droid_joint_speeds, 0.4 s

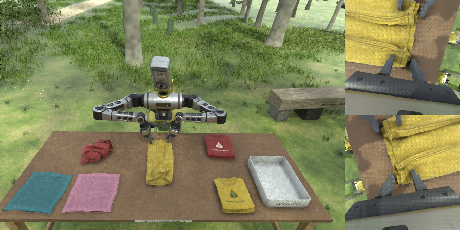R joints 94 51 -99 143 -97 65 3, 271 -85 762, 4 34 -94, 100 -1 5, 45. L joints 94 41 -98 142 -100 65 13, 264 46 764, 6 -34 -94, -100 -1 -5, 44. Torso joints 224. Base. Camera 1523 35 1803, -84 2 -54, 1 100 2

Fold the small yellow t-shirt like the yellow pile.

[-0.03, 0.00, -0.02, 0.00, -0.07, -0.02, 0.01, 0.67, -0.03, -0.02, -0.02, -0.02, -0.04, -0.01, 0.00, 0.69, 0.000, 0.000, 0.000, 0.000]
